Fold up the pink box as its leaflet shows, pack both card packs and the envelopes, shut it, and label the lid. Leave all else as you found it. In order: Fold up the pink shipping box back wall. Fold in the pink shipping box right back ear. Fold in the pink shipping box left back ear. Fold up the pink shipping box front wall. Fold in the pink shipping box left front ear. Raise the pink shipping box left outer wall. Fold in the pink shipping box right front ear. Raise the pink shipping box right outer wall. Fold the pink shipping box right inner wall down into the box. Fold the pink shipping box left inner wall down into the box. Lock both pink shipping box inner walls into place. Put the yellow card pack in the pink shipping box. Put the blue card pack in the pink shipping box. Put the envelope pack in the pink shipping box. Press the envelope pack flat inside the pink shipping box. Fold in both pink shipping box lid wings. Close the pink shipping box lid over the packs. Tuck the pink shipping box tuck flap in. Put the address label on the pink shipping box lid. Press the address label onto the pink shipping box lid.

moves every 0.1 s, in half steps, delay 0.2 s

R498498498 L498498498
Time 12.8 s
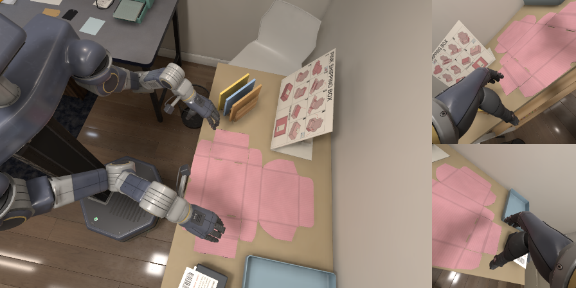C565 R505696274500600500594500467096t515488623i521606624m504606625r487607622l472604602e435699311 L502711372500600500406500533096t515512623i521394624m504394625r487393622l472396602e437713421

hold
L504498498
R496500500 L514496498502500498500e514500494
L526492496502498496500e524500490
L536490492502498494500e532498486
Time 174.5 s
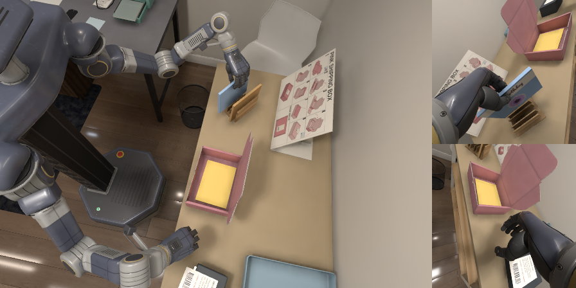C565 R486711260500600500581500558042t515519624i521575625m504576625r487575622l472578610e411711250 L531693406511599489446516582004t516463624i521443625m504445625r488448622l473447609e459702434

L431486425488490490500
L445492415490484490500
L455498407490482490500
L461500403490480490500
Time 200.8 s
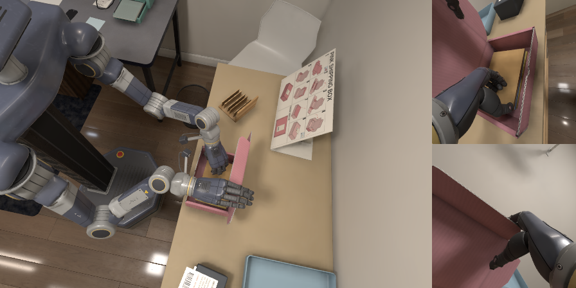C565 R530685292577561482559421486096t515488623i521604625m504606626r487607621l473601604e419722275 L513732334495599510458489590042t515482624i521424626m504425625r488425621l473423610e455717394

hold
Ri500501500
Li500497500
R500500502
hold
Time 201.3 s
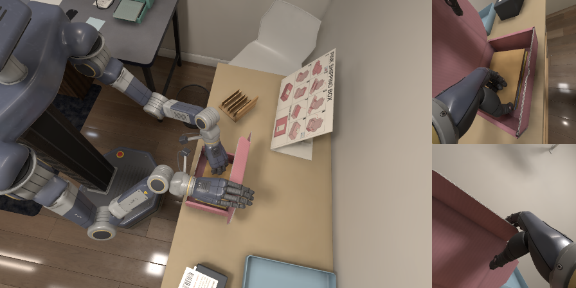C565 R530685292577561482560421486096t515488623i521606624m504606626r487607621l473601604e419722275 L513732334495599510458489590042t515482624i521424626m504425625r488425621l473423610e455717394

R498500502
Li500498501
hold
hold
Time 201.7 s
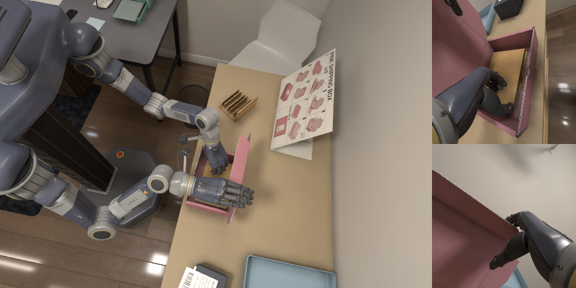C565 R530685292577561482560421486096t515488623i521606624m504606626r487607621l473601604e419722275 L513732334495599510458489590042t515482624i521424625m504425625r488425621l473423610e455717394

R496490468506492512500t500507501i500489501m500493499r500492500l499493504
R491478436510484524500t500512501i500485501m500489499r500487500l500489505e513464434
R489470424512480526500t500513501i500487500m500488500r500488500l500495502e515450418 Li500499500
R487472426514478528500t500511500i500495500m500494500r500495500l500497501
R487472428514478528500t500506500i500497500m500494500r500494500
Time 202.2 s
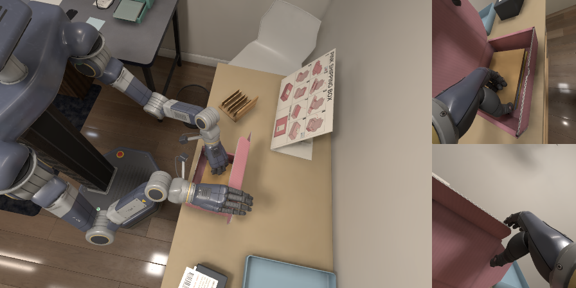C565 R528682283571570491569429487083t515497624i521593625m504597625r487596621l473592608e421716264 L513732334495599510458489590042t515482624i521424626m504425625r488425621l473423610e455717394

R489472430514478528500t500501500m500499500
R489480438514480528500t500507500i500494500m500497500 Li500499501
R491488448516482528500t500501500i500499500m500497500
R494502464516484528500t500507500i500497500 Lm500499500
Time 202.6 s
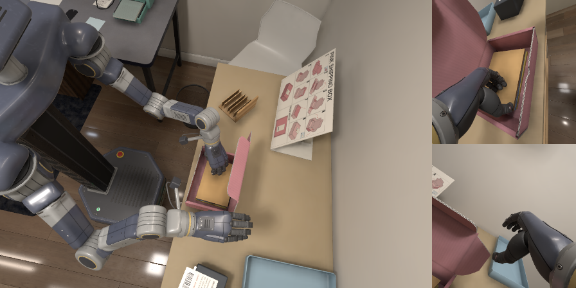C565 R525677268554584509584446493071t515504624i521588625m504591625r487589621l473588609e424703250 L513732334495599510458489590042t515482624i521424625m504425625r488425621l473423610e455717394

R498516482516486530500t500498500i500502500
R500530498516490532500
R502540512516492532500
R502550520516492530500 Li500499501
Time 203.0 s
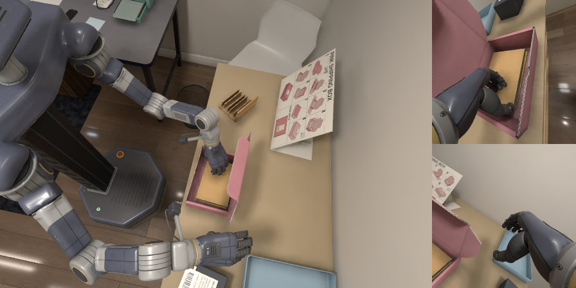C565 R524679261532591525594467497064t515508624i521587625m504588625r487589621l473588609e427695246 L513732334495599510458489590042t515482624i521425625m504424625r488425621l473423610e455717394

R504554522516494530500
R504554524516494532500e520486508
R504554524516494532500e522484508
R504554522516494532500
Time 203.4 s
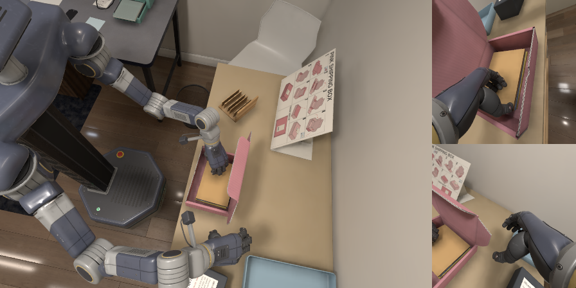C565 R523690265509592538600490500067t515506624i521588625m504588625r487589621l473588609e431692248 L513732334495599510458489590042t515482624i521425625m504424625r488425621l473423610e455717394

R502552522516494530500
R502530516510498518500
R500510506502500506500
hold
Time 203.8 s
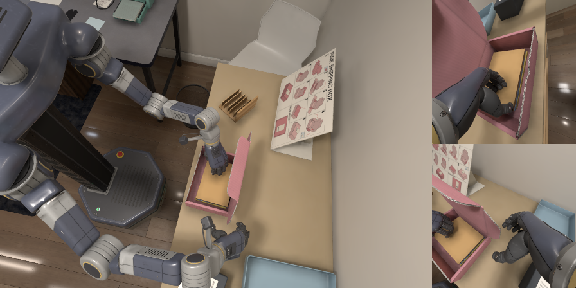C565 R523702270486586550599513505067t515506624i521588625m504588625r487589621l473588609e436690250 L513732334495599510458489590042t515482624i521425625m504424625r488425621l473423610e455717394

hold
R488532504
R474562510498498498500
R460552513496490492500
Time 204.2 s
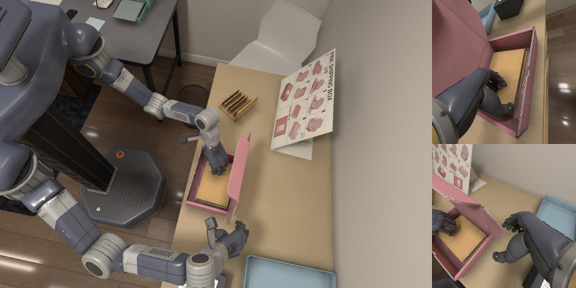C565 R523702270486586550599514505067t515506624i521588625m504588625r487589621l473588609e435692251 L513732334495599510458489590042t515482624i521425626m504424625r488425621l473423610e455717394

R450522513492484486500
R454510515488480484500
R464510518486480482500
R472510524484482482500
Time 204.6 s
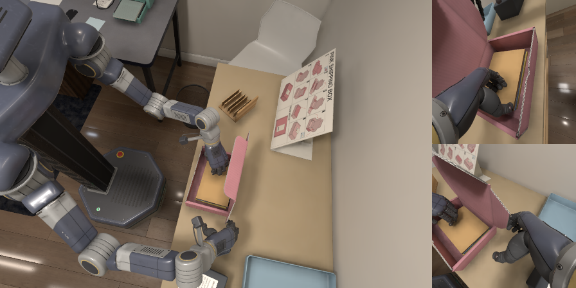C565 R514712272488589544599507512068t515506624i521590625m504588625r487589621l473588609e426703251 L513732334495599510458489590042t515482624i521425626m504424625r488425621l473423610e455717394

R478510530482484482500i501496500e474522504
R484508534480486480500i501496501
R489506540478486480500i502496501
R497502544478488482500
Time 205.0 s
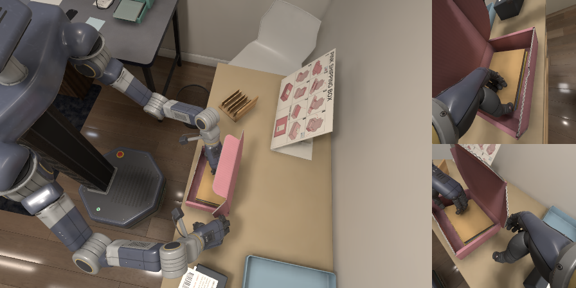C565 R509714276497595531597495524068t515506624i520590625m504588625r487589621l473588609e419708253 L513732333495599510458489590042t515482624i521425625m504424625r488425621l473423610e455717394

R507498548478492482500i502497500 Li501499500
R517496550476496482500
R521494548476498482500i502500500
R514496534486500488500i502502500
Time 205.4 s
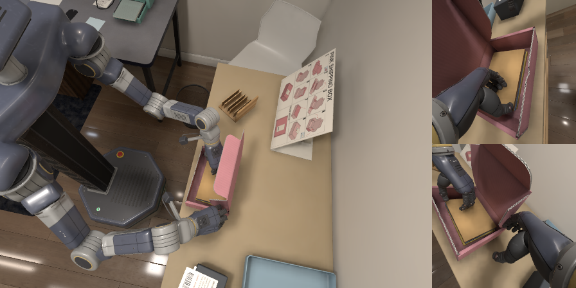C565 R509714284510598515594486532066t515506624i520585626m504588625r487589621l473589609e419711255 L513732333495599510458489590042t515482624i521425625m504424625r488425621l473423610e455717394

R506498514i500502500 Li500499501
R496496478508496508500i499502500m501502500
R489490450518496518500 Lm500500501
R497486434518502520500 Li500499501
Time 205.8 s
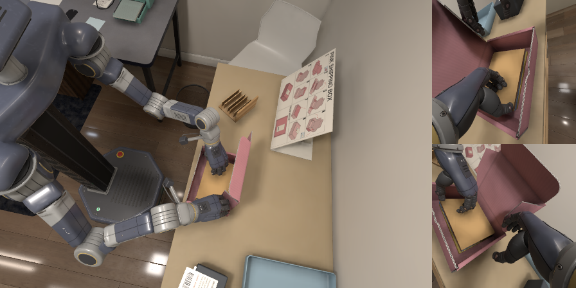C565 R512714288516598507593483533066t515506624i522587626m504587625r487589621l473589609e419711256 L513732334495599510458489590042t515482624i521425625m504425625r488425621l473423610e455717394

R507486438512508520500i500502500
R506492464506506512500i500501500
R502496490
hold
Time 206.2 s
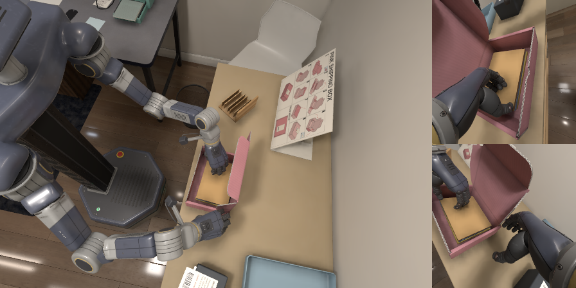C565 R511711275502598519595492529068t515506624i521588626m504588625r487589621l473589609e422706252 L513732334495599510458489590041t515482624i521425625m504425625r488425621l473423610e455717394

hold
R468496522490490506500t500504500i500497500m500496500r500496500l500498500e496494490 L496472508t500504500i500494501m500496500r500495500l500496500
R437492545482480512500t500512500i500489500m500488500r500488500l500490500 L498428512t500512500i500483500m500485499r500487500l500487499
R433488559478476512500t500512500i500489500m500488500r500488500 L508404526500494504500t500512500i500487499m500487499l500490500
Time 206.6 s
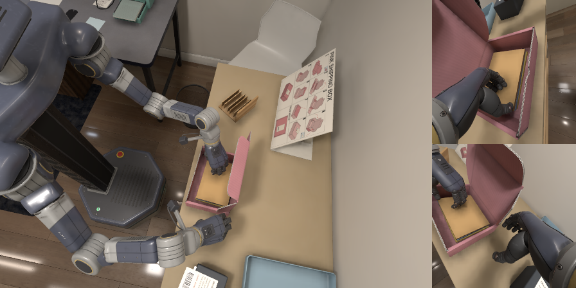C565 R510711275501598518595493530067t515506624i521588626m504588625r487589621l473589609e421705251 L513732334495599511458488590042t515482624i521424626m504425626r488425621l473422610e456716393

R447490567478474510500t500501500i500501500m499500500r500495500l499497499 L517414548496486506500i500494499m500493500
R487498582482476508500t501511498i500495499m500498499r500497500l499498499 L531440574492478512500l500498500
R523510592486480506500t502526494i500486498m500493499 L541462591490472516500i500501500
R537524588488482504500t503540487i499478495m501487497 L545474599488468516500
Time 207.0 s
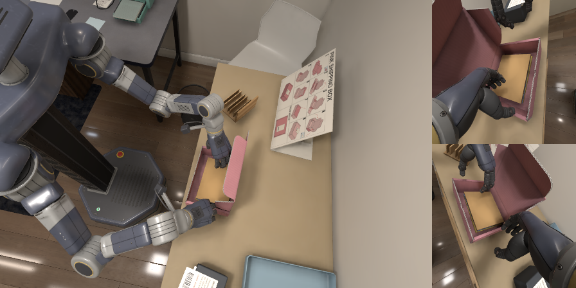C565 R498709287491600502588507547050t515515624i521581626m504580625r487578621l473580610e425703251 L516714341490599509452487587067t515494624i521411625m504412625r488412621l473411609e464709394

R533536576492486502500t499492502i500501501m500499501e540488529 L545476599488468514500
R517558544496492500500 L545476591488470516500
R504572514 L547474577488470516500
R498572500 L557478545486472516500
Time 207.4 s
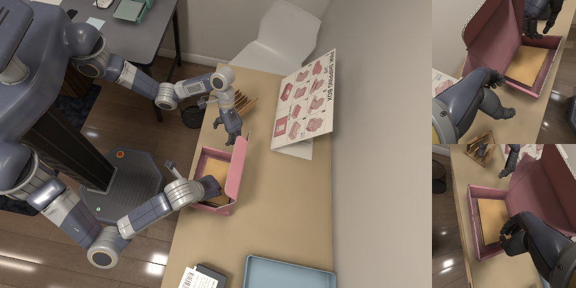C565 R505716305488599492581514556021t516535621i521569625m504572624r487576621l472577609e434701257 L526708362477597496435488575068t515495624i521411625m504412625r488412621l473411609e467705402

R498562498500500500500 L566484513482474516500
R498550498 L572488491480474516500
R498536500 L566492473480476514500
R498520498i500501500 L539506441484484510500
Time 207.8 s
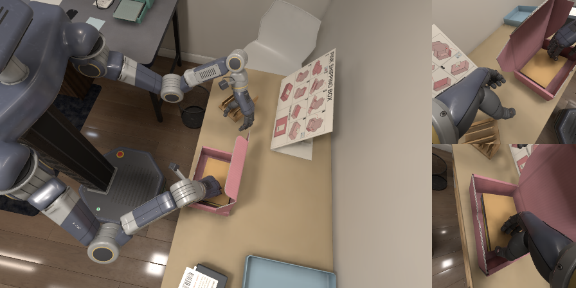C565 R505731305488599492581514557041t515519625i521574626m504575625r487576621l472577609e429708260 L539703370467592478422486561068t515495624i521412625m504412625r488412621l473411609e474695403

Ri500503500 L511520418490492506500
Ri500504501 L501518438496496502500
Ri500505501 L500508476498498500500
R494516498i500506501m500502501
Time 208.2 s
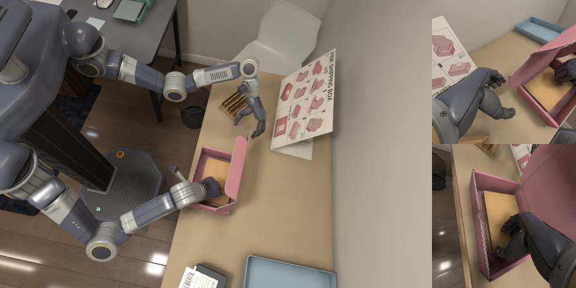C565 R506732305491599493581512557039t515519625i521572624m504574625r487576621l472577609e428708260 L546705357462586465417486554068t515495624i521412625m504412625r488412621l473411609e475692397

hold
Ri500507501m500503501
hold
Ri500508502 L500500496
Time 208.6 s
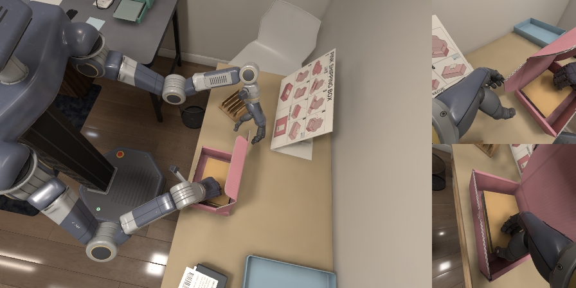C565 R506732305491599493581512557040t515518625i521572624m504574625r487576621l472577609e428709260 L546705356463586465417486554068t515495624i521412625m504412625r488412621l473411609e475692397

Ri500508502
Ri500509502
hold
Ri500509501m500502501
Ri500510501
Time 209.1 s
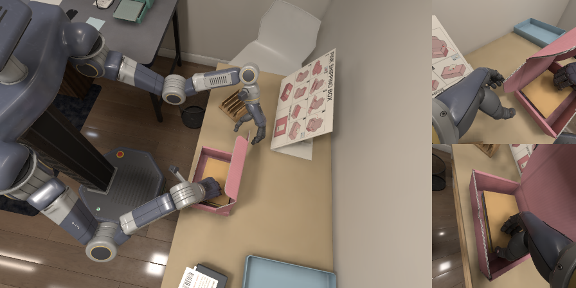C565 R506732305491599493581511557041t515518625i521573625m504575625r487576621l472577609e428709260 L546705355463586465417486554068t515495624i521412625m504412625r488412621l473411609e475692397

L492508502
L478526506
Ri500511501 L462534513500504496500
L450526517500512490500e466554518
Ri500512501 L450516513502518482500
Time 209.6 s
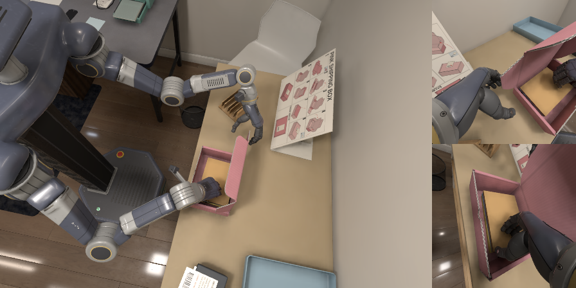C565 R506732305491599493581511557041t515518625i521573625m504575625r487576621l472577609e428709260 L541710357464586465417488555068t515495624i521411625m504412625r488412621l473411609e472699398

L458514507504520478500i500502500
L464514498506520478500
Ri500513502 L466512490506518478500i500505501
Rm500502502 L468510482506516476500i501506501
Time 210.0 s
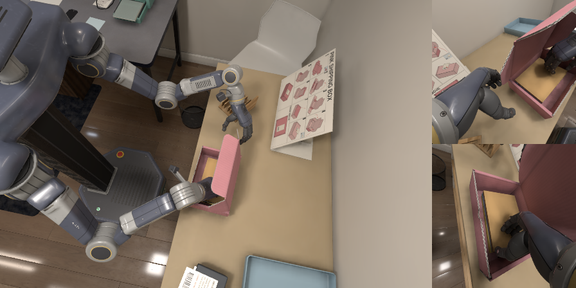C565 R506732305491599493581511557041t515518625i521573625m504575625r487576621l472577609e428709260 L533713359474592471424499565069t515495624i520408625m504412625r488412621l473411609e464709400

Ri500514501 L470510474508514474500
Rm500502501 L476506468510512472500i502507501
L479502460512510472500i502506500
L487498456512508472500
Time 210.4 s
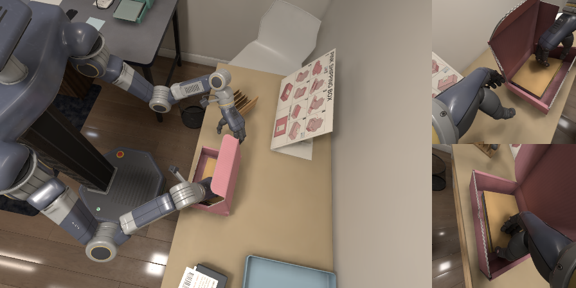C565 R506732305491599493581511557041t515518625i521574626m504575626r487576621l472577609e428709260 L527715355491597478432510572067t515495624i520413626m504412625r488412621l473411609e457715400

L493496450512504472500i502500500
L497496458510500478500i502498500
L500498474i500497500
L506496506498502504500i499497500m501498500
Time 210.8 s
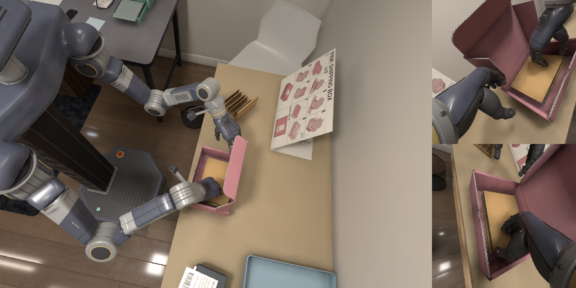C565 R506732305491599493581511557042t515518625i521576626m504575626r487576621l472577609e428709260 L526714347510599486436517575065t515495624i522416626m503413626r488412621l473411609e453719398

Rm500501500 L513492538494502518500i499497500
L527488556494500524500
Ri499510500 L539488555496496524500
L535490542500494520500i500498500
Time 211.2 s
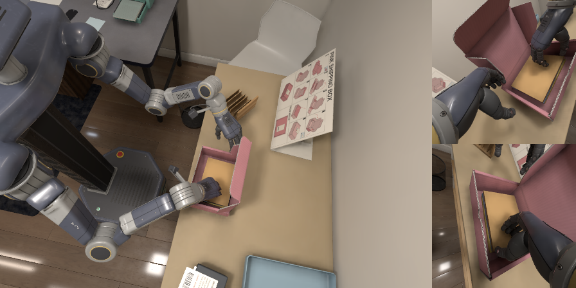C565 R505732305491599493581511557043t515518625i521577626m504576626r487576621l472577609e428709260 L528713353500599483435513575067t515495624i521413626m504412626r488412621l473411609e457715399

L516494518i500499500
Ri499510501
hold
Ri500509501
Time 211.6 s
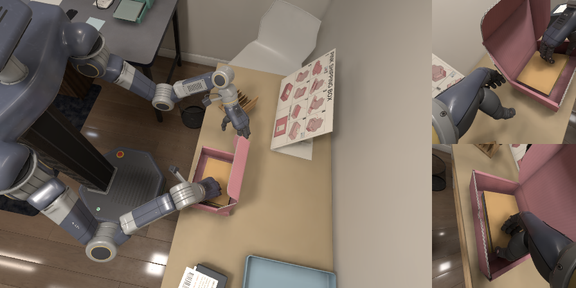C565 R506732305491599494581511557043t515518625i521576625m504575625r487576621l472577609e428709260 L532711358492598483432507573068t515495624i521411626m504411626r488412621l473411609e462711400

hold
R490496500t500491500i500518500m500510500r500509500l500509500 L504496508
R478456502t500487500i499525499m500517500r500513500l501511500e514478488 L510488520
R470420498498502502500i500521498m500513500 L512478526500500498500
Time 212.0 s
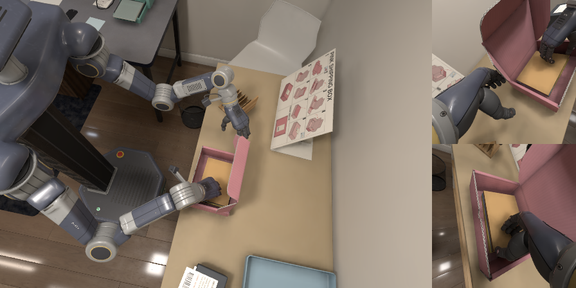C565 R505732305490599493581512557049t515517625i521582626m504579626r487578622l472580609e428709260 L533711359492598483432507573068t515495624i521411626m504411626r488412621l473411609e463710401

R464408482500504498500i500499500m500504500 L510472524500500496500
R461426455502506496500i501490501m500498500 L510468520502502494500
R463456424504510494500i500489501 L512468514504504490500
R467476406506512492500 L514468510504506488500
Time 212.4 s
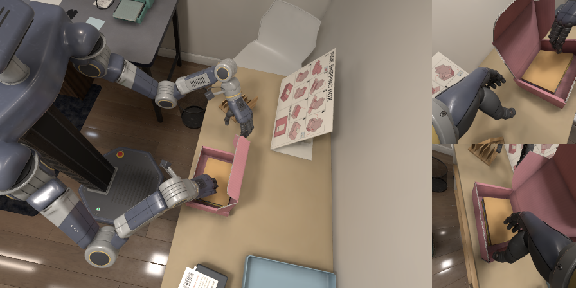C565 R498715301491599493583511555071t515506625i521594625m504590626r487589621l473588609e428704255 L536706364494599484433508573068t515495624i521411626m504411626r488412621l473411609e466707403

R467482402506512492500e440514471 L514468510504506488500
R475478404506514490500i500499500e448506473 L516468508504506488500
R485474408506514490500 L516468504504506490500
R513468422506510490500 L516470496502504490500
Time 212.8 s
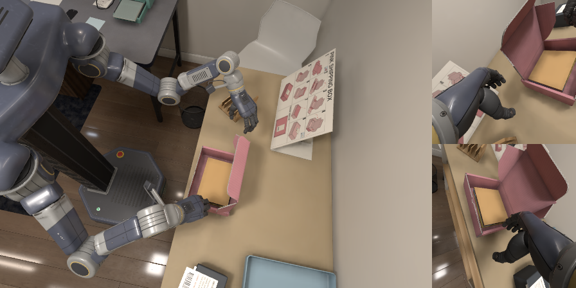C565 R492710280498600499588503547068t515505625i521588625m504588626r487589621l473588609e415707248 L540699366503599487437512577068t515495624i521411626m504411626r488412621l473411609e469703404

R549460443506506490500 L516474484500502490500
R573454459504504488500 L516482476500502494500
R582452469504504488500 L512486470500502496500
R582454483504504488500 L510490466
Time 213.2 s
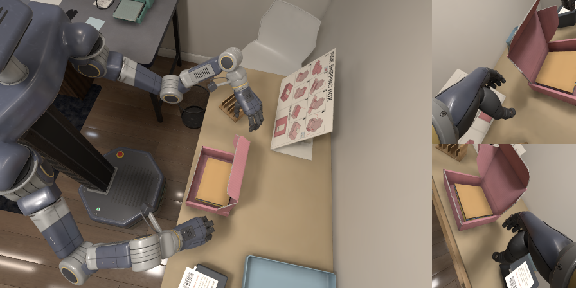C565 R501702266506600503591493541068t515505625i521588625m504588626r487589621l473588609e418702245 L544693363508599488440515578068t515495624i521411626m504411626r488412621l473411609e472698402

R582458505504504488500 L508492466498500498500
R580466531504502490500e554460513 L508492466
R575476557502500492500 L508494466498500498500
R555486553500500494500 L506496474498500498500
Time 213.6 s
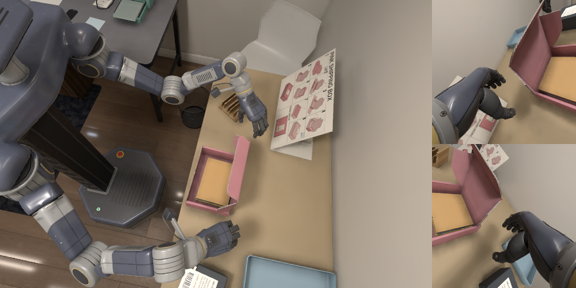C565 R520693266513599507591485539068t515505625i521588625m504588626r487589621l473588609e429692246 L547691355509599487440516579068t515495624i521411626m504411626r488412621l473411609e473696399

R524494530 L502496488
hold
hold
hold
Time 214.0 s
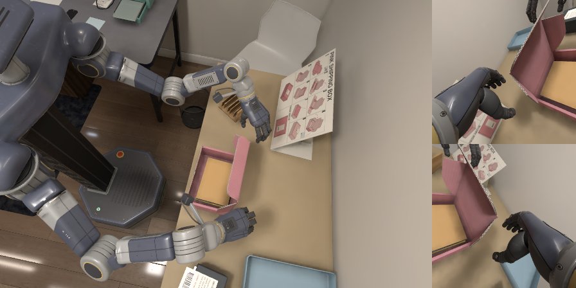C565 R528691273516599507590483539068t515505625i521588625m504588626r487589621l473588609e435690249 L548691351510599486440517578068t515495624i521411626m504411626r488412621l473411609e474695397

hold
hold
L498500504
R496498502 L496500504
hold
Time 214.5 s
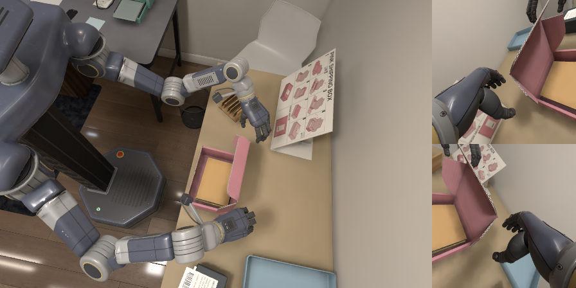C565 R528691273516599507590483539068t515505625i521588625m504588626r487589621l473588609e434690249 L548691351510599486440517578068t515495624i521411626m504411626r488412621l473411609e474695397

hold
L498498502
R498500506 L496498498
R500500526 L488500480
R501500548 L477500460500502500500
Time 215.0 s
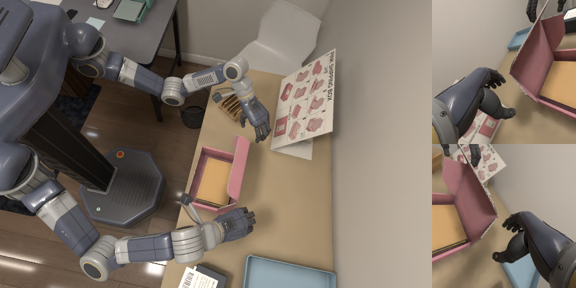C565 R527691273516598507590483539068t515505625i521588625m504588626r487589621l473588609e434690249 L548691351510599486440517578068t515495624i521411626m504411626r488412621l473411609e474695397

R501500558500496498500 L471500452500504498500
R499500558500492498500 L469500454498506498500
R491502558504492494500 L465504458492508496500
R483508552506492488500 L462506467488508492500
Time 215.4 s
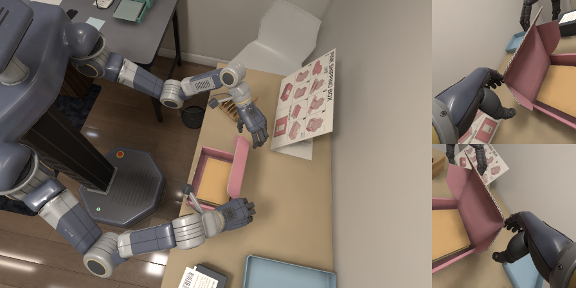C565 R528691283516598507590482541068t515505625i521588625m504588626r487589621l473588609e437691252 L543691343511598486442518580068t515495624i521411626m504411626r488412621l473411609e472697393

R472510536508494486500 L458510485488506492500
R464512516506498488500e462540497 L460514503488502492500
R462514509506500488500t502501500 L462516511490500494500
R462516509506500490500 L462514511490500494500t502499500
